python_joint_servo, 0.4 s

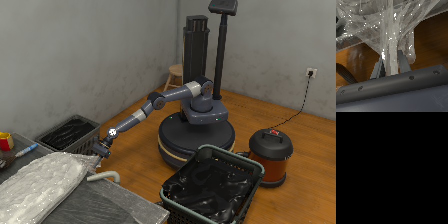R joints 71 98 12 47 25 123, 401 -773 -8, 54 -62 -57, -75 -66 0, 29. Torso joints 95. Camera 1889 -658 1229, -83 19 -52, 21 98 2
arm.servo_j([1.236, 1.706, 0.205, 0.821, 0.430, 2.143])
arm.gripper.move(0.029)
torso.move(0.095)

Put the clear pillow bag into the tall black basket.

arm.servo_j([1.235, 1.709, 0.195, 0.808, 0.436, 2.158])
arm.gripper.move(0.012)
